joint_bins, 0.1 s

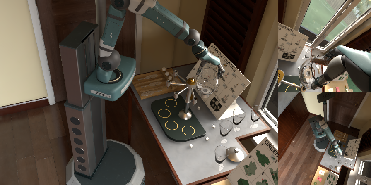R joints -12 4 117 20 0, 548 115 424, 2 0 -100, 98 21 2, 86, tips 15 -8 124, 21 93 125, 4 93 126. Torso joints 706. Base. Camera 627 -1175 1415, -24 70 -67, 94 35 4

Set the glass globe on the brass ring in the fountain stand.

121 120 131 134 126 188 128 128 128 128 128 128 128 128 128 128 128 128 128
